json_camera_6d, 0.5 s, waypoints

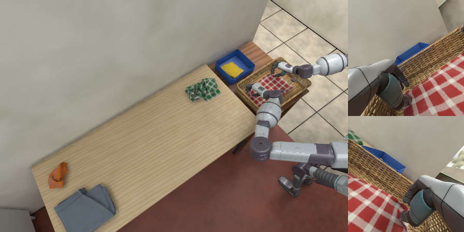R 838 -358 1801, -16 20 97, -62 -79 6, 25, tips 21 35 153, 30 80 154, 6 81 154. L 617 -189 1730, -16 19 97, 61 79 -6, 25, tips 22 -35 153, 30 -81 155, 6 -81 155. Base. Camera 1500, -4 -43 -90
{"right": {"position": [0.838, -0.358, 1.801], "rotation": [-0.771, 0.585, -0.250, -0.616, -0.785, 0.063], "gripper": 0.025, "thumb": [0.021, 0.035, 0.153], "index": [0.030, 0.080, 0.154], "middle": [0.006, 0.081, 0.154]}, "left": {"position": [0.617, -0.189, 1.730], "rotation": [0.775, -0.582, 0.246, 0.611, 0.790, -0.056], "gripper": 0.025, "thumb": [0.022, -0.035, 0.153], "index": [0.030, -0.081, 0.155], "middle": [0.006, -0.081, 0.155]}, "base": [0.000, 0.000, 0.000]}

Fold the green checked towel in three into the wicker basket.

{"right": {"position": [0.831, -0.366, 1.799], "rotation": [-0.772, 0.585, -0.250, -0.616, -0.785, 0.065], "gripper": 0.026, "thumb": [0.021, 0.034, 0.153], "index": [0.030, 0.080, 0.154], "middle": [0.006, 0.082, 0.155]}, "left": {"position": [0.611, -0.197, 1.730], "rotation": [0.775, -0.582, 0.246, 0.611, 0.790, -0.056], "gripper": 0.025, "thumb": [0.022, -0.035, 0.153], "index": [0.030, -0.081, 0.155], "middle": [0.006, -0.081, 0.155]}, "base": [0.000, 0.000, 0.000]}
